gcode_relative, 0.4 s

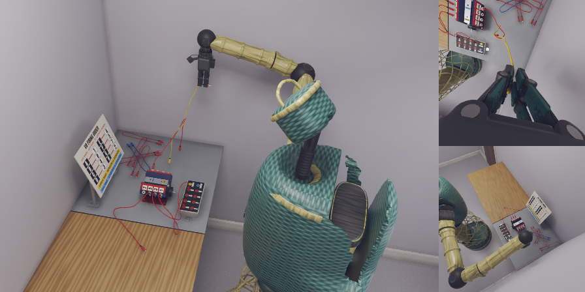R 633 -639 524, 1 1 -100, 21 -98 0, 9. Base. Camera 56 934 1534, 21 -73 -65, -94 -34 8

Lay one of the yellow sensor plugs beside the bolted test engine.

G91 G1 X0.4 Y3.1 Z10.9 A0.0 B0.0 C0.0 S0.0
